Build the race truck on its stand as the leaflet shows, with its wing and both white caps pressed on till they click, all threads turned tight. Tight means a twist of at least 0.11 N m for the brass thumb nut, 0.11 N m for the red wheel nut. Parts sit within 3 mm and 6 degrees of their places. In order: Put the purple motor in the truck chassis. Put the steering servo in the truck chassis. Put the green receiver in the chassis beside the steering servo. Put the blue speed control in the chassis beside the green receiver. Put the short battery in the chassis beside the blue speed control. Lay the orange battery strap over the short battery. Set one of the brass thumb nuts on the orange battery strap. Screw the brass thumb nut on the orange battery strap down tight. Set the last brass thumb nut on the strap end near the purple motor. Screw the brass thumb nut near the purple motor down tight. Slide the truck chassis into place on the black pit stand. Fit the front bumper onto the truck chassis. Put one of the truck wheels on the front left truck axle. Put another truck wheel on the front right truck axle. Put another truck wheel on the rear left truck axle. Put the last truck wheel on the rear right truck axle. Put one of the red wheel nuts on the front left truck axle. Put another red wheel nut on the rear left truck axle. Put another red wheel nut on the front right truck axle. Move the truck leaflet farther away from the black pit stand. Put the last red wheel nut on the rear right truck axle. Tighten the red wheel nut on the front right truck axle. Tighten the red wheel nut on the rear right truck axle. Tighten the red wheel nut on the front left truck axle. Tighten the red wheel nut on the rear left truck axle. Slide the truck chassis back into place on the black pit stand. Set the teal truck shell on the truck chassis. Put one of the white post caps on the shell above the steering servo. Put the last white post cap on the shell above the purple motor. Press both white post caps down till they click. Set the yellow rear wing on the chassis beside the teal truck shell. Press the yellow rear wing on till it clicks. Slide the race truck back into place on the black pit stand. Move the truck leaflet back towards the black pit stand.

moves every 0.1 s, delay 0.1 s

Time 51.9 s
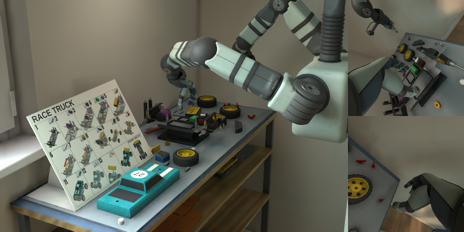C520 R576652759502600499565499576031t513509604i512569605m505536562r491534555e592557697 L507649692491599507442500419051t513492604i520429605m505428605r491467555e522580608

L478501450504502506500
L478508451504502505500
L479516454503502505500
L481525458502502504500
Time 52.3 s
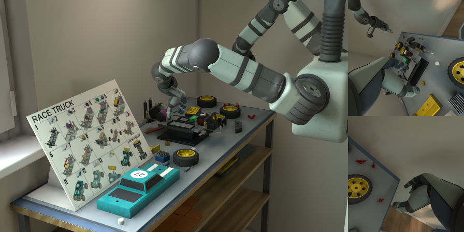C520 R576652759502600499565499576031t513509604i512569605m505536562r491534555e592557697 L497652672483598513440500420051t513492604i520429605m505428605r491467555e521579590

L483534463502501503500
L487536470501501502500
L490532477500501502500e494519490
L494522485e495515494
